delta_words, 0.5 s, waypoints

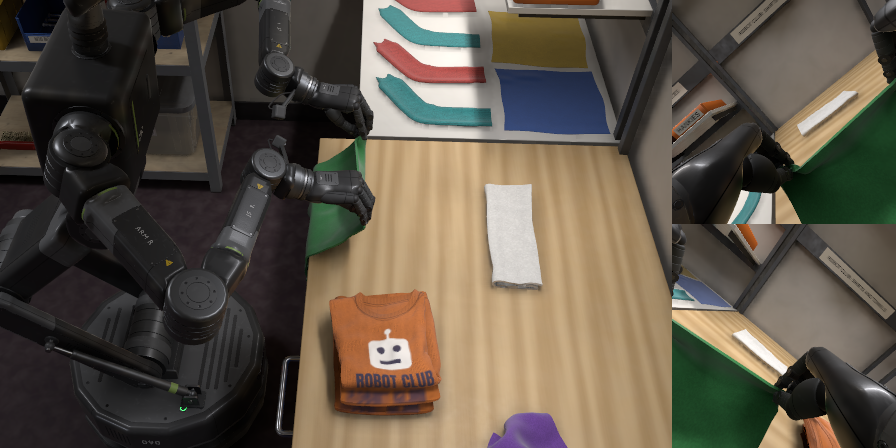R 49 1080 1034, 48 88 2, 88 -48 6, 0, tips 17 40 124, 22 52 126, 3 45 123, -13 47 122, -28 49 110. L 50 1079 1259, 47 88 -7, -87 47 14, 0, tips 13 -40 125, 21 -52 126, 2 -53 127, -13 -47 122, -28 -49 109. Base. Camera 2009, 0 74 68, 100 0 0

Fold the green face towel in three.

R right 47 down 44 near 3 tipaway 1 tipright 8t505542473i495471484m502493495l500500500 L right 44 down 43 near 2 tipnear 1 tipright 7t509455471i497528485m503517491r500499500l500500500 B500500500
